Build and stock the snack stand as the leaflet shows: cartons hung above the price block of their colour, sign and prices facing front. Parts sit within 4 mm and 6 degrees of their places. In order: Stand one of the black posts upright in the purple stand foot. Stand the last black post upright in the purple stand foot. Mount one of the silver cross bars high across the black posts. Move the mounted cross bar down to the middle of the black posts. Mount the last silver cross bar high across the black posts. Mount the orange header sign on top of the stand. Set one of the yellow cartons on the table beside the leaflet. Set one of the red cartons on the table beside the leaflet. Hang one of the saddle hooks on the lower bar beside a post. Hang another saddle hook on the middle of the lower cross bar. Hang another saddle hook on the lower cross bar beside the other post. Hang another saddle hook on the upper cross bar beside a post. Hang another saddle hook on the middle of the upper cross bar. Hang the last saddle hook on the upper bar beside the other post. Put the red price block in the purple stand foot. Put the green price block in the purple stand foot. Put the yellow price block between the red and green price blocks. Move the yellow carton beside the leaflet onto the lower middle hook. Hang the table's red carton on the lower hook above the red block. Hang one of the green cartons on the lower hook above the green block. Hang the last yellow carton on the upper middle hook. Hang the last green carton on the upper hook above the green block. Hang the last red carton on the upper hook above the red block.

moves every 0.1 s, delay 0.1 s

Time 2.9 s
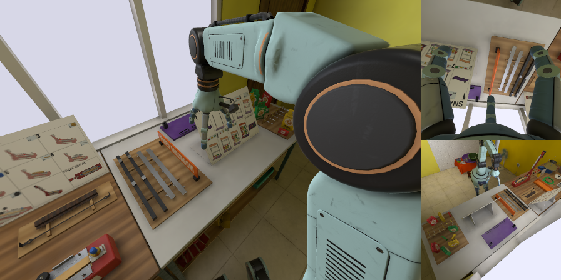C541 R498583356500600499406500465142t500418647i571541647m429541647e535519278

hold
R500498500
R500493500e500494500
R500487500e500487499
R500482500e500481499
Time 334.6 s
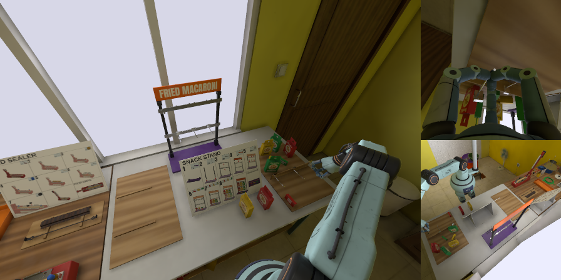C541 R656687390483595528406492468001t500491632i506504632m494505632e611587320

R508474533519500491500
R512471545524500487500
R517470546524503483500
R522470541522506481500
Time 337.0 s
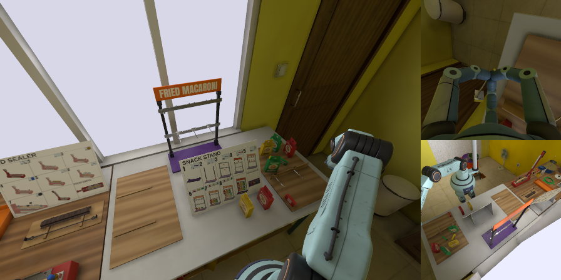C541 R677681385540592508408540497000t500491632i506504631m494505632e602578324

R451509497497490530500
R452503503502488530500
R461502509506488525500
R472505512508491518500
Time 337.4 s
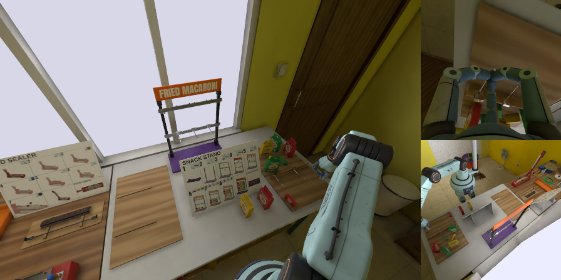C541 R655686382498600505402499482000t500491632i506504632m494505632e604581324

R485507510506496510500
R495506506504499505500
R499504502
hold
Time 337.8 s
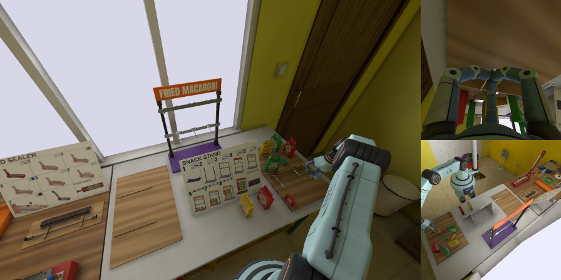C541 R646688387480597513405484473000t500491632i506504632m494505632e606585324

hold
R501500500
hold
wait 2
R500502503501500501500
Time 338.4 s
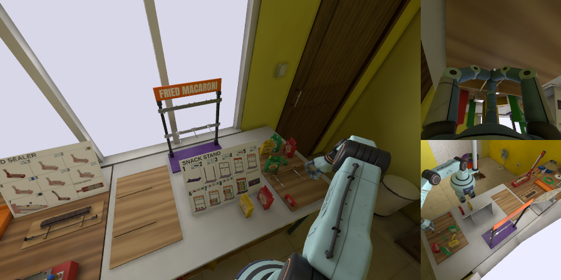C541 R646689387480597513405484473000t500491632i506504632m494505632e606586323

R500505505502500503500
R500507504
R500506502
R500505501
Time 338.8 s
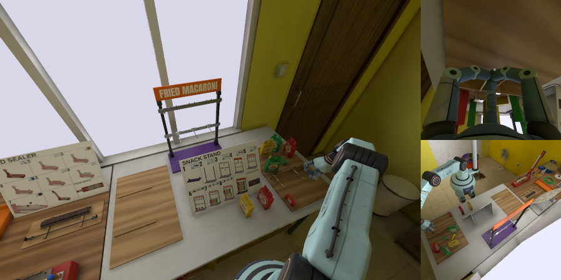C541 R646690388477596515405482473000t500491632i506504632m494505632e607589324

R500504500
R500503500
R500501501
R499501502
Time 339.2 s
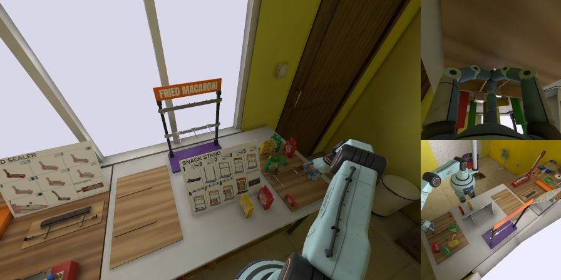C541 R646692389477596515405482473000t500491632i506504632m494505632e607591324

R499500502t500503498i496498497m503496497
R499500502
hold
R500500502
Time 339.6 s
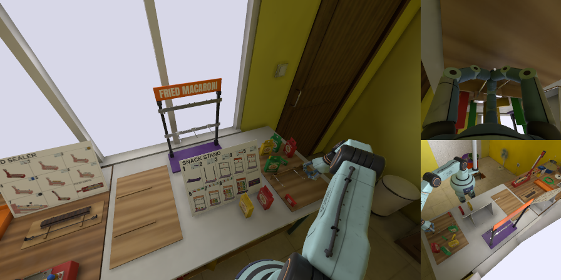C541 R646692389477596515405482473001t500491632i506504632m494505632e607591324

hold
R499499502498499499500t500504498i496497497m504496497
R499497502495498498500m505496496
R499496501494501497500t500505497i495496496m505495495
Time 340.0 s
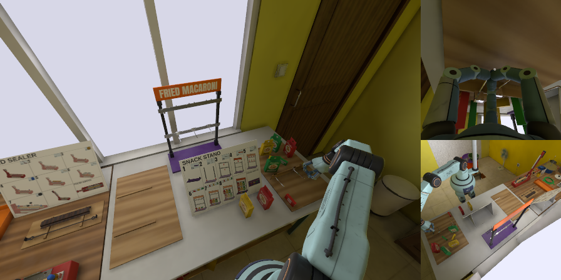C541 R646692390478597514405482473001t500491632i507504632m494505632e607592325

R498497500493504497500i494496496
R498495501489502496500
R499493501486499495500
R500494501489499496500
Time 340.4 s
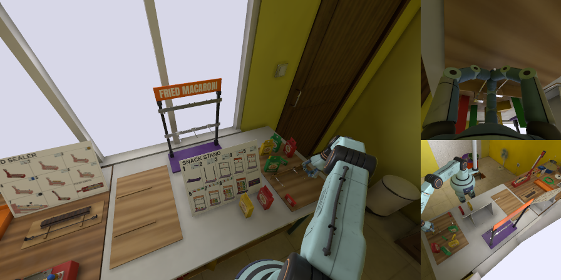C541 R646690390483598503404484477000t500491632i507504632m494505632e605595327

R500497500494500498500
hold
Rm506495495
hold
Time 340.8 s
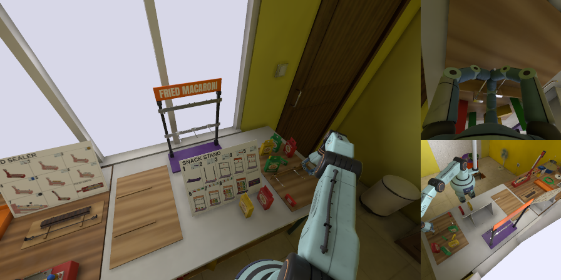C541 R646688389486599492404485477000t500491632i506504632m494505632e603602329

hold
R501500500498499499500
R501500501497498499500
R500502501498498500500
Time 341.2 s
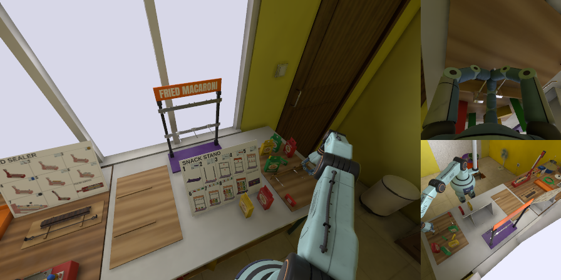C541 R646688389487599490404485477000t500491632i506504632m494505632e603604329

R500504500
R500506500
R500507500501500500500
R500506500
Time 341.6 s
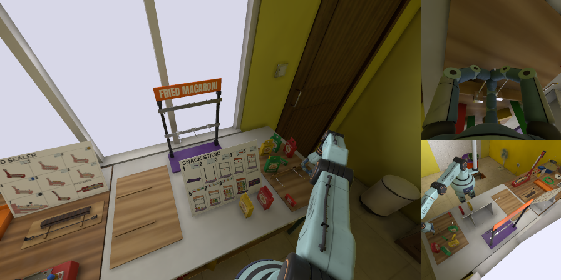C541 R646691390487599489404485475000t500491632i506504632m494505632e602612329

R501503500501500500500
R500503500t500504497i496497496m505496495
Rt500504498i497498497m503497497
hold
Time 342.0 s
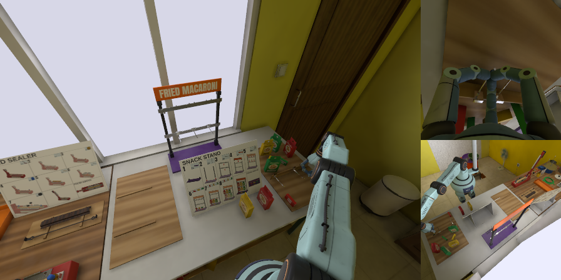C541 R646692389487599490404485475000t500491632i506504632m494505632e603611329

hold
Rt500503498
Rt500499499i501500499m499499498
Rt500496500i505502500m494502500
Rt500494501i506503501m493502501
Rm494502501
hold
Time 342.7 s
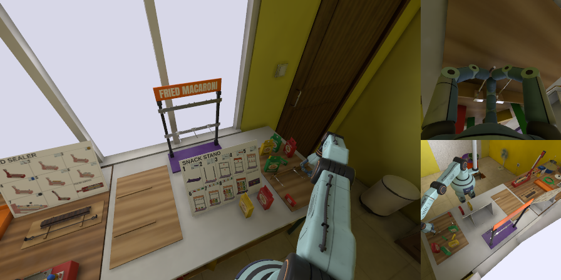C541 R646692390487599490404485475008t500487632i510506632m490506632e603611329

Rm499501500
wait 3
R500499500
R501496500
R502491499
